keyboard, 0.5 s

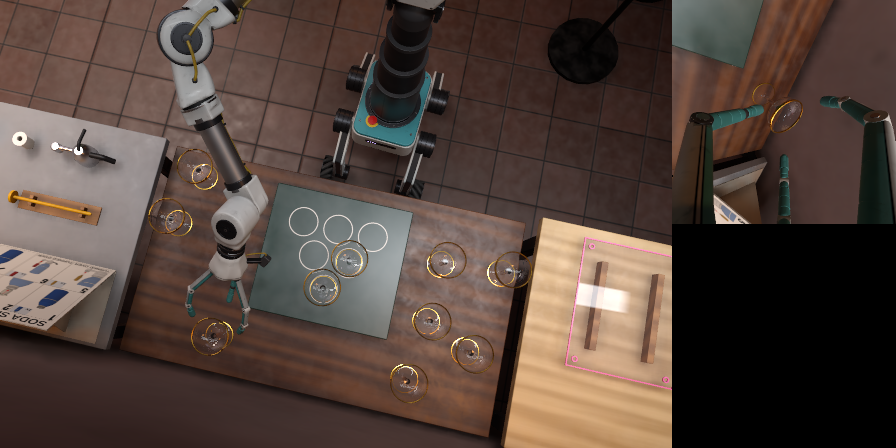R -283 1350 15, -22 74 -63, -25 -67 -70, 106, tips 0 -42 200, 59 34 199, -58 34 200. Base. Camera 1517, -1 99 17, 100 1 0

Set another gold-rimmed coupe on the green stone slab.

> a12 f3 s15 x1
